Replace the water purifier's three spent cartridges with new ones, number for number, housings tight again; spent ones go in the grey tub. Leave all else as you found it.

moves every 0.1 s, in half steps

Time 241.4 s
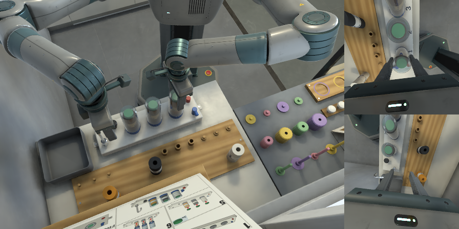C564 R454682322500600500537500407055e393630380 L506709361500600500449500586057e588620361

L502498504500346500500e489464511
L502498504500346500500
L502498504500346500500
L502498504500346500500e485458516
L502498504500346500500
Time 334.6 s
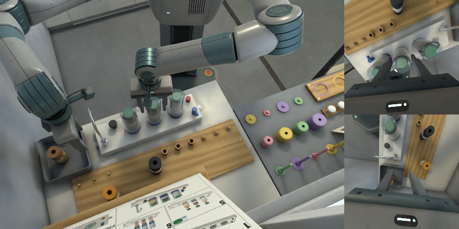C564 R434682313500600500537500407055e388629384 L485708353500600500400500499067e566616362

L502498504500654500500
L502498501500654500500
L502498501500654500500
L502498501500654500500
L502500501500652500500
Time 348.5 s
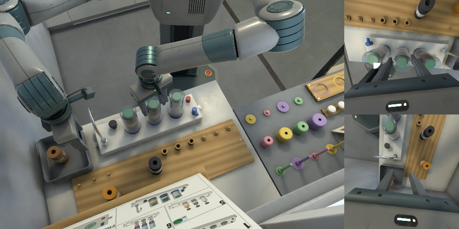C564 R434681314500600500537500407055e388630384 L485707353500600500419500442067e566614363

L502498501500500500479
hold
hold
hold
L505498504500476500500
L505498504500432500500
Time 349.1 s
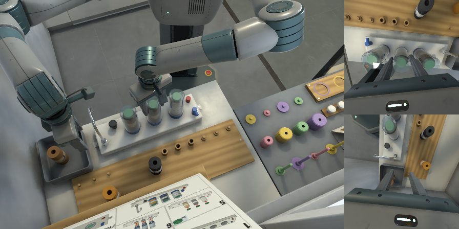C564 R434682313500600500537500407055e388629384 L485707353500600500420500441058e566614363

L505498504500390500500
L505498504500358500500
L508494503500372500500
L508490503500410500500
L508488503
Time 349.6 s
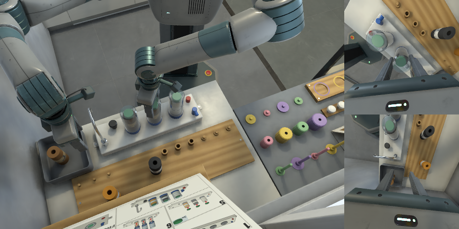C564 R434682313500600500537500407055e388630384 L485707353500600500477500403057e564608366

hold
hold
hold
hold
L505494504
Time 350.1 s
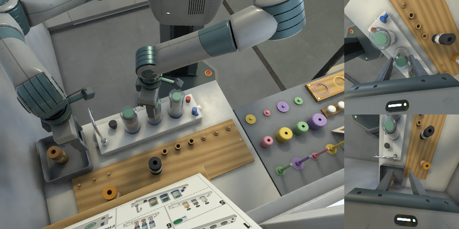C564 R434681313500600500537500407055e388629384 L485707353499600500486500401058e564607367

L505500504
L503506502
hold
hold
hold
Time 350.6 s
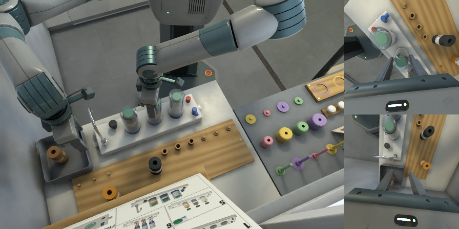C564 R434682313500600500537500407055e388630384 L485707353499600500487500401058e564607367

hold
L503498502501546498510
L503498502501592498500
L503498502500630500500
L502498501500646500500
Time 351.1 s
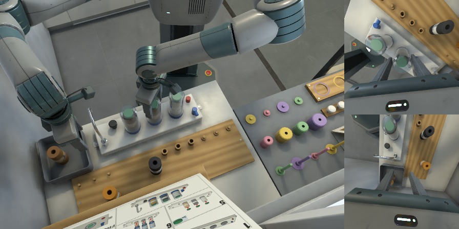C564 R434681314500600500537500407055e388630384 L486707353500600500452500412068e565611365

L502498501500650500500
L502498501500652500500
L500498503500652500500e508544483
L500498503499646502500
L502498501499608502500
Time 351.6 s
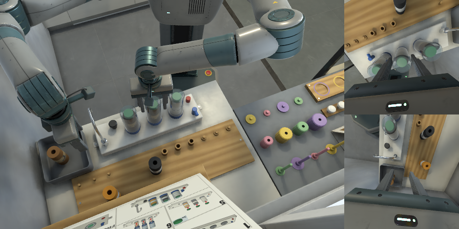C564 R434682313500600500537500407055e388630384 L485707353500600501400500494068e568619361

hold
hold
L503498502500508500478
hold
hold
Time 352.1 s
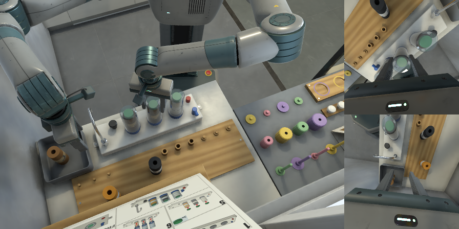C564 R434681314500600500537500407055e388630384 L485707353500600500402500522057e568621360

hold
L503498502500492500500
L503498502500454500500
L503498502500408500500
L503498502500372500500
L503498502501356498500
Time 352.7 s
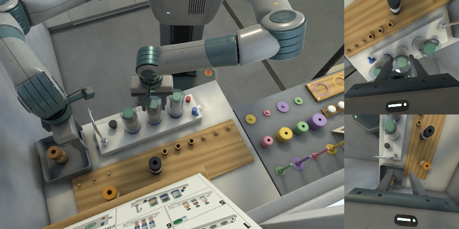C564 R434681314500600500537500407055e388630384 L485707353499600500401499485057e568619361

L502498501501350498500e478456519
L503498502501348498500
L503498502500348497500
L503496502500354497500
L503492502500394497500
